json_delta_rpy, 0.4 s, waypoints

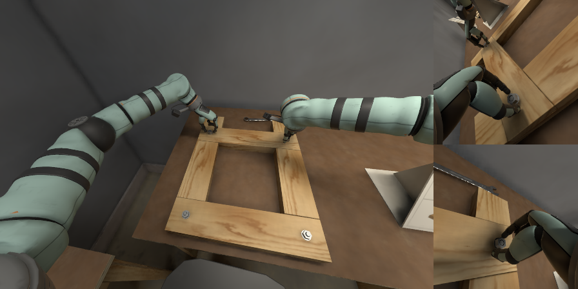R 616 -164 53, 0 0 -100, 83 -55 0, 14, tips 13 21 104, 13 58 105, 6 36 57. L 609 146 56, 0 -1 -100, -4 100 -1, 14, tips 14 -20 105, 13 -58 106, 6 -37 57. Base. Camera 171 17 462, 66 15 -74, 19 -98 -3

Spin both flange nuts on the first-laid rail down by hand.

{"right": {"position": {"x": 0.4, "y": 0.6, "z": 1.7}, "rotation": {"roll": 0.0, "pitch": 0.1, "yaw": 20.8}, "grip": 0.18, "thumb": {"thumb_x": 0.2, "thumb_y": 0.2, "thumb_z": 0.0}, "index": {"index_x": 0.0, "index_y": 0.0, "index_z": 0.6}, "middle": {"middle_x": 0.0, "middle_y": 0.6, "middle_z": 4.4}}, "left": {"position": {"x": 0.6, "y": 0.2, "z": 1.6}, "rotation": {"roll": 0.0, "pitch": 0.1, "yaw": 20.3}, "thumb": {"thumb_x": -0.9, "thumb_y": -0.1, "thumb_z": 0.0}, "index": {"index_x": 0.0, "index_y": -0.6, "index_z": 0.0}, "middle": {"middle_x": -1.0, "middle_y": 0.0, "middle_z": 4.4}}, "base": {"forward": 0.1, "left": 0.1, "turn_left": 0.0}}
